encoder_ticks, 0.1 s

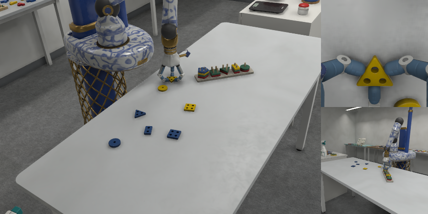R joints -59 47 -30 138 93 21 -8, 307 141 -1, -1 -1 -100, 67 -74 0, 31, tips 0 -23 132, 20 12 132, -21 12 132. Torso joints 537. Base. Camera 1371 -798 833, -64 51 -57, 66 74 -7
1381,2586,1712,3623,3106,2288,1956,31,0,-23,132,20,12,132,-21,12,132,537,0,0,2048

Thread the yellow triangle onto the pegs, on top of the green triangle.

1382,2588,1713,3622,3107,2288,1956,14,0,-22,130,17,10,130,-17,9,130,537,0,0,2048
